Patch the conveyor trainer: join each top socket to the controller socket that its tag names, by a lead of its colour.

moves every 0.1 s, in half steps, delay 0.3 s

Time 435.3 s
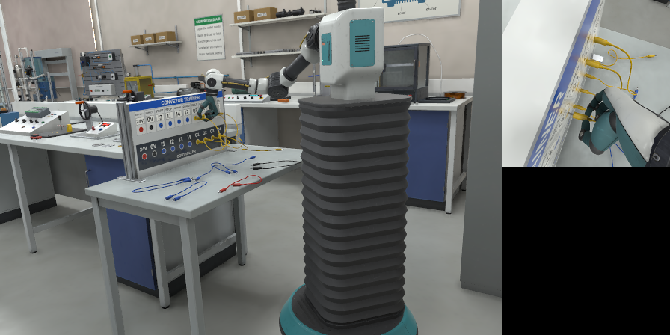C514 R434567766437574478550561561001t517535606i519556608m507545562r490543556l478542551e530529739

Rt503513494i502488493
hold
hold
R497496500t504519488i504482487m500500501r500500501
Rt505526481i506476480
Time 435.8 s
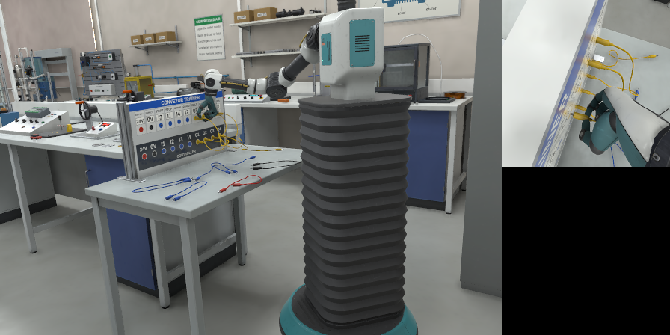C514 R433567767437574478550561561000t517536606i518556608m507545562r490543556l478542551e529529738

R493496502t505527481
R489494507i506475480r500501500
R488494508
R484494510i506475479
R484494510
R483494512
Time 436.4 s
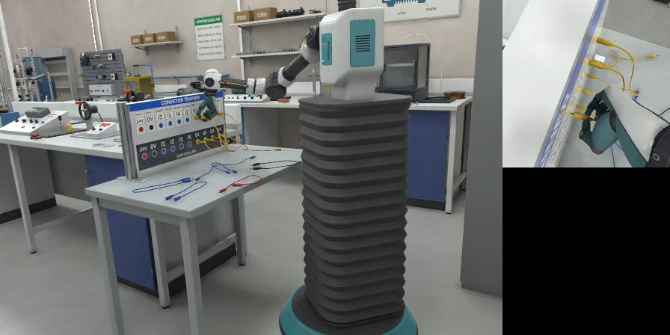C514 R433567767437574478550561561000t516537606i518557608m507545563r490543556l478542551e527529737

R484494510
R488494508
hold
hold
R493494505
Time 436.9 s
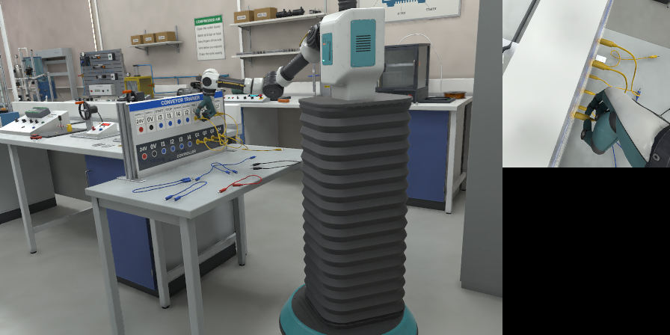C514 R431567768437574478550561561000t514537605i518557608m507545563r490543556l478542551e524528735

R499496502
R504498498
R509498495
hold
R507498495
